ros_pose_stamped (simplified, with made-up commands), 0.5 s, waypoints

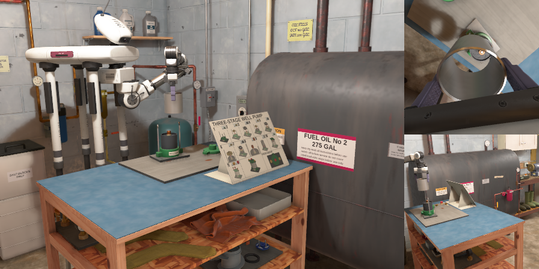R 552 -148 325, 0 0 -100, 29 -96 0, 95. Base. Camera 1122 -1962 542, -22 95 -21, 97 22 -1
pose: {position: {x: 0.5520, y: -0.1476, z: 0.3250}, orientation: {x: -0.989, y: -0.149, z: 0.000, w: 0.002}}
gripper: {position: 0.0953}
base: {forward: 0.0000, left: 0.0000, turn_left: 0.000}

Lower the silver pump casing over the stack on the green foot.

pose: {position: {x: 0.5334, y: -0.1827, z: 0.2430}, orientation: {x: -0.990, y: -0.142, z: 0.001, w: 0.000}}
gripper: {position: 0.0883}
base: {forward: -0.0003, left: -0.0002, turn_left: 0.000}
